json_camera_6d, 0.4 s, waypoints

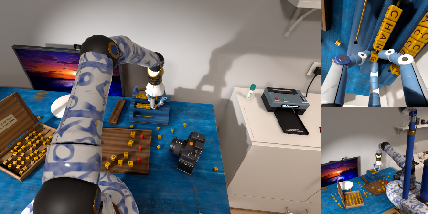R -26 -10 979, -2 69 72, 23 -70 68, 18, tips 0 -17 146, 15 9 146, -14 8 146. Base. Camera 731, 3 -73 -68
{"arm": {"position": [-0.026, -0.010, 0.979], "rotation": [-0.972, -0.182, 0.146, 0.233, -0.700, 0.676], "gripper": 0.018, "thumb": [0.000, -0.017, 0.146], "index": [0.015, 0.009, 0.146], "middle": [-0.014, 0.008, 0.146]}, "base": [0.000, 0.000, 0.000]}

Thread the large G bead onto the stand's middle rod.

{"arm": {"position": [-0.028, -0.010, 0.979], "rotation": [-0.970, -0.191, 0.149, 0.241, -0.708, 0.664], "gripper": 0.016, "thumb": [0.000, -0.018, 0.146], "index": [0.014, 0.009, 0.146], "middle": [-0.013, 0.008, 0.146]}, "base": [0.000, 0.000, 0.000]}
